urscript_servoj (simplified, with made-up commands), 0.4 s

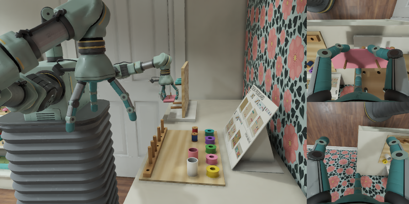R joints 144 77 -106 118 -128 155 104, 304 -409 351, 0 0 -100, 57 82 0, 142, tips 0 -82 147, 71 41 147, -71 41 147. L joints 66 70 -53 87 125 -126 -11, 469 513 152, 4 -1 -100, -37 93 -3, 66, tips 0 35 145, 29 -14 145, -49 -26 146. Torso joints 399. Base. Camera 470 -952 530, -6 96 -26, 100 5 -5
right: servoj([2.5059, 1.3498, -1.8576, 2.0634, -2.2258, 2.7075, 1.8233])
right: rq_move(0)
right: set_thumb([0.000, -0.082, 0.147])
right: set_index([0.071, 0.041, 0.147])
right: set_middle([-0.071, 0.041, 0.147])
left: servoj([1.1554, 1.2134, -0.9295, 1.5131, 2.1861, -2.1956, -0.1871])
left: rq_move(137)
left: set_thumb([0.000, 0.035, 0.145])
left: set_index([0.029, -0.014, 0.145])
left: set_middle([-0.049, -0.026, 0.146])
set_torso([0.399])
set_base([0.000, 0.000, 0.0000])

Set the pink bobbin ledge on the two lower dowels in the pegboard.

right: servoj([2.5078, 1.3500, -1.8585, 2.0634, -2.2271, 2.7092, 1.8213])
left: servoj([1.1116, 1.1362, -0.8539, 1.1835, 2.0217, -2.1266, -0.5105])
left: rq_move(164)
left: set_thumb([0.000, 0.030, 0.143])
left: set_index([0.018, -0.020, 0.142])
left: set_middle([-0.022, -0.010, 0.141])
